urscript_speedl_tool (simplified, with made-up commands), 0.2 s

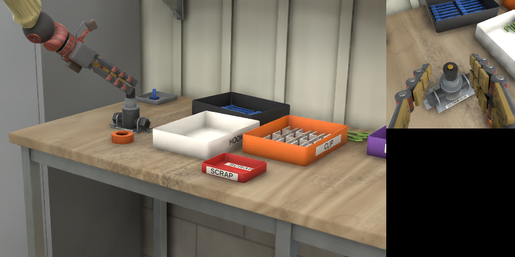R -189 369 1741, 72 58 37, 46 -1 -89, 60. Camera 505, 0 28 96, 100 -1 0

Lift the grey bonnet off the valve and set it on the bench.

speedl(in_tool([-0.015, -0.003, 0.076, 0.00, 0.00, 0.00]), a=5)
rq_move(172)
